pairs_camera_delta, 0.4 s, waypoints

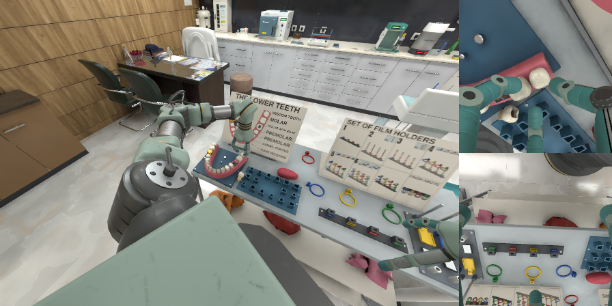R 405 228 322, 0 69 72, -58 -59 57, 142, tips 0 -82 147, 71 41 147, -71 41 147. L 69 -13 797, 0 70 72, 60 -57 56, 35, tips 0 25 147, 23 -13 147, -21 -13 147. Base. Head 54 46. Camera 646, 0 -69 -72

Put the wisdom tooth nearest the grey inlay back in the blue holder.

R: position x=-1 y=+0 z=-1 | L: position x=+3 y=+20 z=+28 rotation rx=+0.4 ry=+1.7 rz=+1.8 grip=-1 thumb thumb_x=+0 thumb_y=+0 thumb_z=+0 index index_x=+0 index_y=+0 index_z=+0 middle middle_x=+0 middle_y=+1 middle_z=+0 | base forward=+0 left=+0 turn_left=+0.0
